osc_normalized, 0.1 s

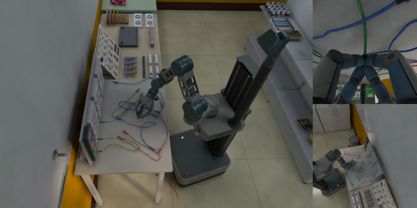R 500 -125 860, 54 25 -80, 22 88 42, 5, tips 0 -16 156, 16 0 157, 0 9 154, -10 0 154. Base. Camera 750 764 2189, -23 -57 -79, -94 33 4

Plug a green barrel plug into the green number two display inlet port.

[0.138, -0.046, 0.012, 0.002, 0.016, -0.130, 1.00, 0.000, 0.000, 0.000, 0.000, 0.000, 0.000, 0.000, 0.000, 0.000, 0.000, 0.000, 0.000, 0.000, 0.000, 0.000]
